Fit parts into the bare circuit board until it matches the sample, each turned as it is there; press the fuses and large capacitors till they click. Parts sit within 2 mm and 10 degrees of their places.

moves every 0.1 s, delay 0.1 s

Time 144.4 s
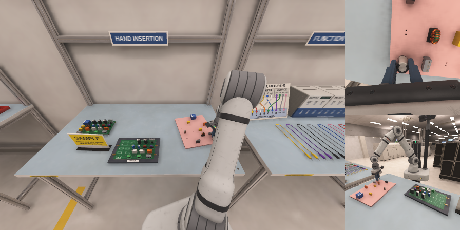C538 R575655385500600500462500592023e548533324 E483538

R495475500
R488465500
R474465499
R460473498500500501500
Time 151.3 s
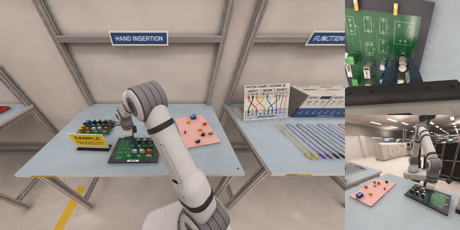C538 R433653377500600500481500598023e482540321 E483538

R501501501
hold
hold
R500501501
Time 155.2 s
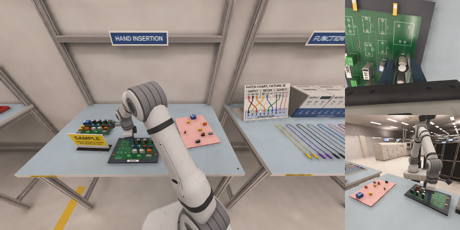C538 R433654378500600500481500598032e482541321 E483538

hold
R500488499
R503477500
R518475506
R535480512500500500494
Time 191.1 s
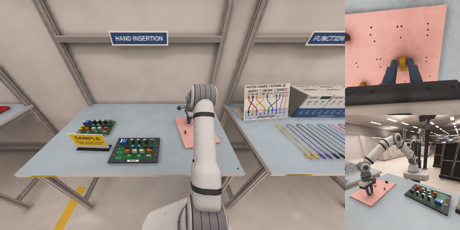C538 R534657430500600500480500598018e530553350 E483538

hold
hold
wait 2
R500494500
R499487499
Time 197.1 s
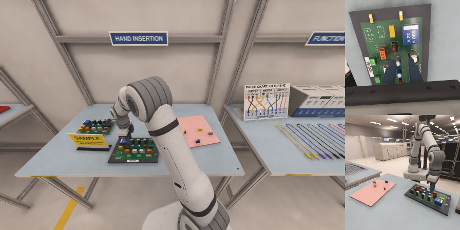C538 R435643371499600500500500600025e487534314 E483538

R553500516500498499500
R553500516500497500500
R552500516500497500500
R552500516500497499500
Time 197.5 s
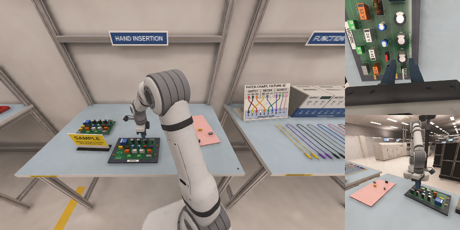C538 R460643379499600500496500600025e501530316 E483538

R552499516500497499500
R553499516500497499500
R553500516500497499500
R552500516500497499500
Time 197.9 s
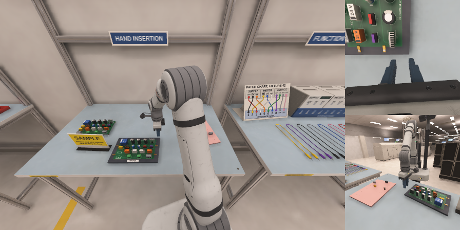C538 R483643386500600500491500600025e510528318 E483538

R552500516500497500500
R552499516501497500500
R553500516501497499500
R553500516500497499500
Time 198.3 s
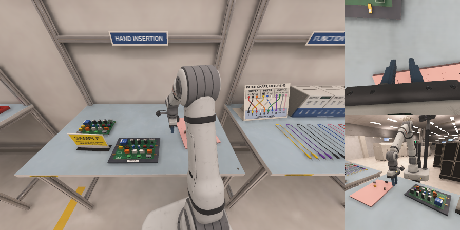C538 R503643392499600500487500599025e517529320 E483538

R552500516500497499500
R552500516500497499500
R552500516
R552501515500498500500
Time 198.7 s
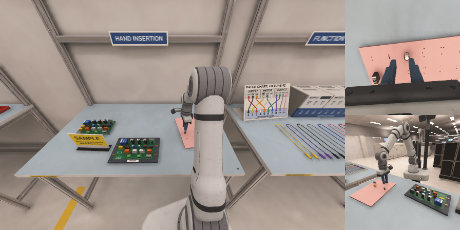C538 R528643400500600500482500598025e528531325 E483538

R550502515
R546504514
R537508511
R527511508
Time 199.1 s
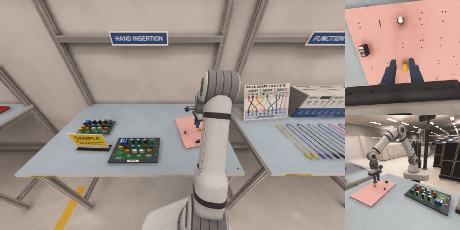C538 R547644405499600500481500598025e535535329 E483538

R514511504
R505510501
R500506500
hold
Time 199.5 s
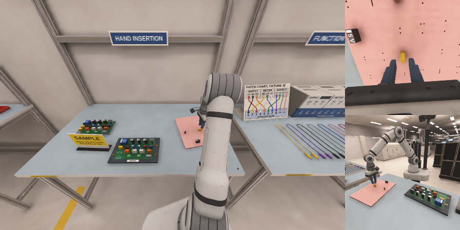C538 R555648407500600500481500598025e539538333 E483538

hold
hold
R500506500
R500513500
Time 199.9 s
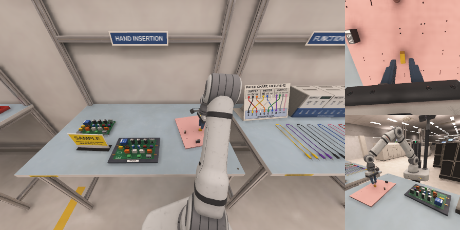C538 R554649408500600500481500598025e539538333 E483538

R500517500
R500515500
R500511500
R500508500
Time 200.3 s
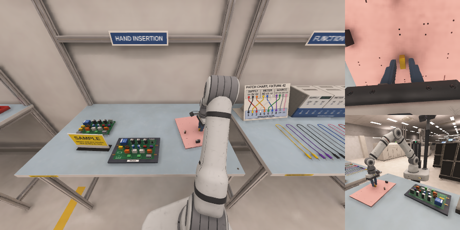C538 R555656408500600500481500598025e540540336 E483538

hold
hold
R500499500500500500474
hold
R500500500
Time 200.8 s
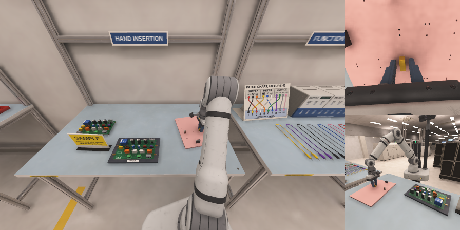C538 R554657408500600500481500598025e540541337 E483538

hold
hold
hold
hold
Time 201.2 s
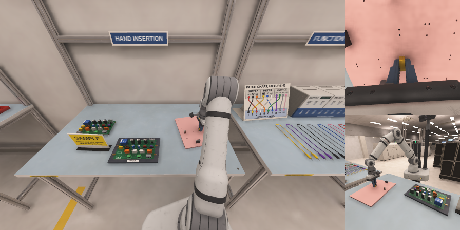C538 R554657408500600500481500598011e540541337 E483538

hold
R500495500
R499487499
R495474498
R488464495
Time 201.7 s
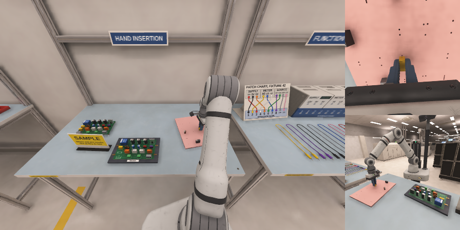C538 R554653407500600500481500598010e539540336 E483538

R473465491
R460473486500501500500
R452484483
R449493481500501500500
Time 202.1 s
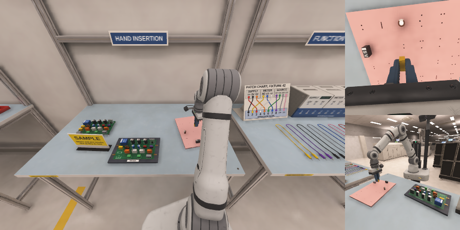C538 R541640403500600500482500598010e533533327 E483538

R448498481500502500500
R447499481500503501500
R448499482500503501500
R448500482499503501500
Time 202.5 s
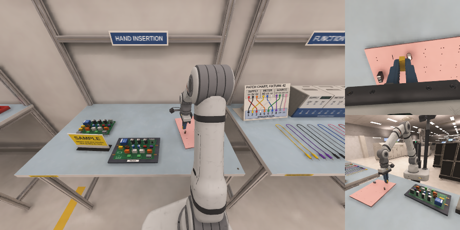C538 R516639394501600501485499599010e522527318 E483538

R448500481499503501500
R448500481500503500500
R448500481500503500500
R447500482500502501500
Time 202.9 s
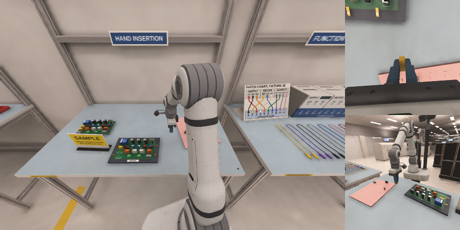C538 R496639387501600500489500599010e515526315 E483538

R448500482500502501500
R448500481500503501500
R448500481500503501500
R448500481499503501500
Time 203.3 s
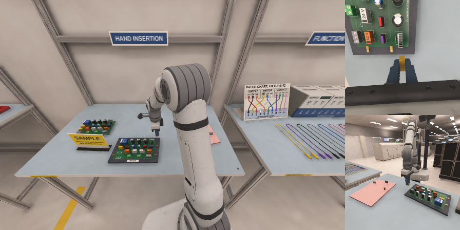C538 R473639379501600501493499600010e507526312 E483538

R448500481499503501500
R447500481500503500500
R447500482500503500500
R448500482500502501500
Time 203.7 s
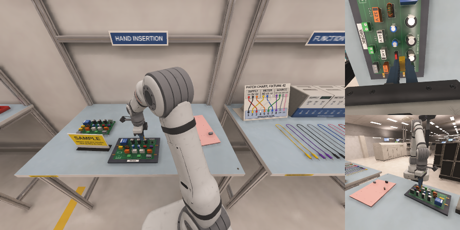C538 R447639369501600500498500600010e495529310 E483538

R449501481500502501500
R449502481
R451507482
R456512484
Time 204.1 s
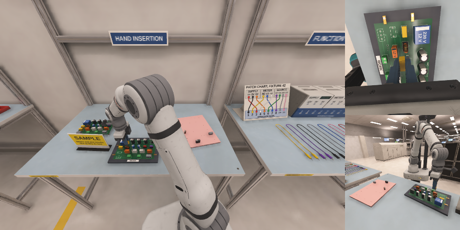C538 R428640363501600500500499600010e487532309 E483538

R470519489500501501500
R483522494
R493519498
R498513499
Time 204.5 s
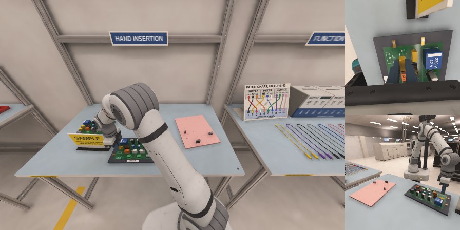C538 R416648358500600500501500600010e477538310 E483538

R501507500
hold
hold
hold
R500503500
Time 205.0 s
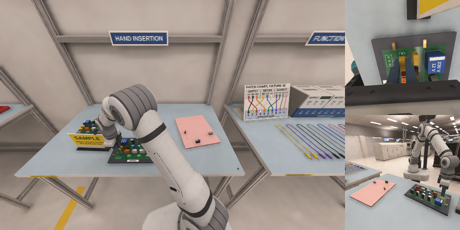C538 R416651358500600500501500600010e476539312 E483538

R501508500
R501509500
R500508500
R500507499
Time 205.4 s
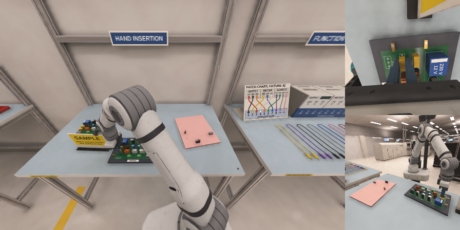C538 R417654358500600500501500600010e475540312 E483538

R500507499
R500504500
hold
hold
R500501500499500500510
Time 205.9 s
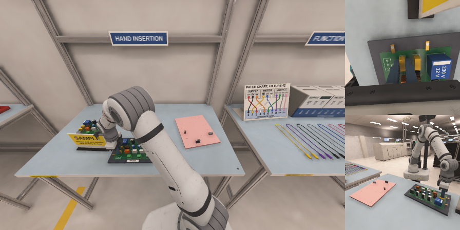C538 R416656358500600500501500600010e474541313 E483538

R500501500500500500508
R500501500500500500500
hold
hold
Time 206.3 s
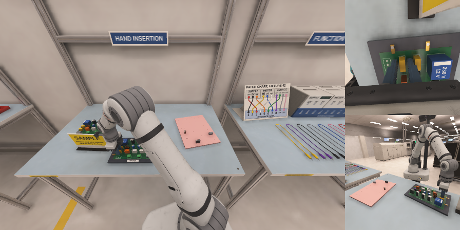C538 R416656358500600500501500600020e474541313 E483538

hold
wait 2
R501488500
R504476501
R519470505
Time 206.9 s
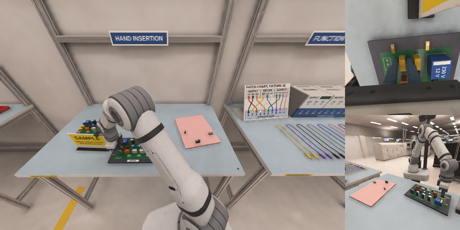C538 R417654358500600500501500600018e475540312 E483538

R535473509500500500509
R547482512500499500500
R552491513
R554496514500498499500
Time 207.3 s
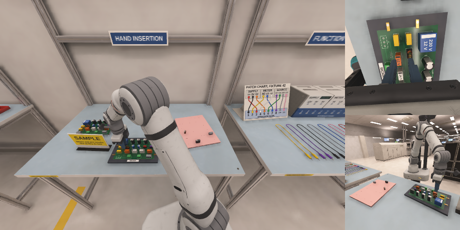C538 R433643362499600500500500600027e489531310 E483538

R555498514500498499500
R555500514500498499500
R555500514500498499500
R554500515500497500500
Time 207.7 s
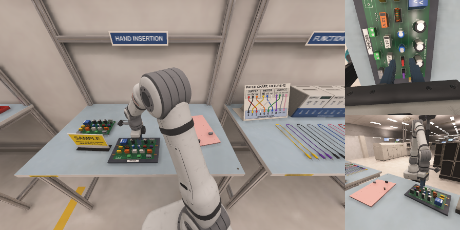C538 R453643368500600500498500600027e497528310 E483538

R554500514500497500500
R555500514500497499500
R555499514500497499500
R555499514501497499500
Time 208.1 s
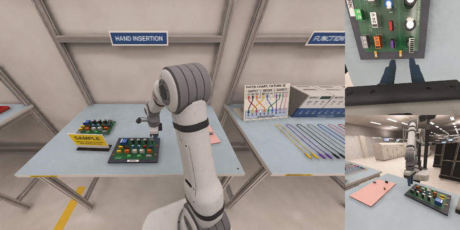C538 R477643374499600500493500600027e508525310 E483538

R555500514501498499500
R554500514500498499500
R554500515500497499500
R555500515500497499500
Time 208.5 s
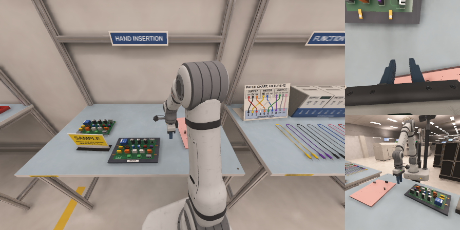C538 R503643380499600500489500599027e519525312 E483538

R555500515500497499500
R555500515500497499500
R555500515500497499500
R555500514500498500500
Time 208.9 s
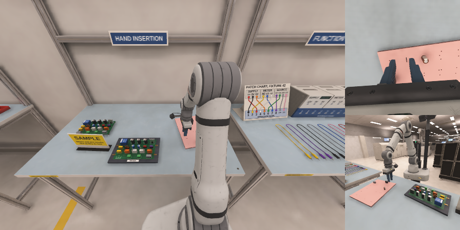C538 R527643386500600500485500599027e528526316 E483538

R554500514500498500500
R554500514500498499500
R554501514500498499500
R553502514
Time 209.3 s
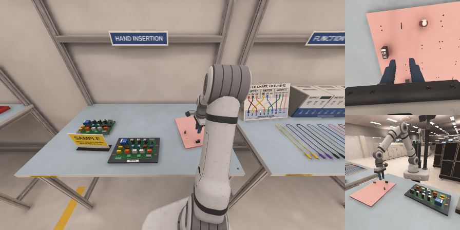C538 R548643392499600500482500598027e535528320 E483538

R549505513501499499500
R539508510
R529511507
R516512504
